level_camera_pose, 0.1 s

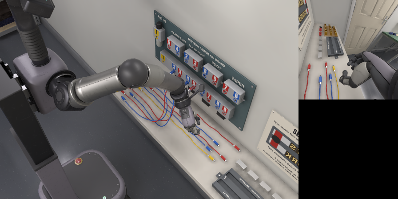R 157 1116 760, 51 86 2, -10 8 -99, 10, tips 15 23 90, 15 55 92, 6 36 62, -8 34 56. Base. Camera 1269, -3 77 63, 100 4 0
R539779440551586502490508401010t500500500i500500500m500500500r500500500 B500500500

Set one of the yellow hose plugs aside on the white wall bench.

R544788433550586489472504404010m500500499
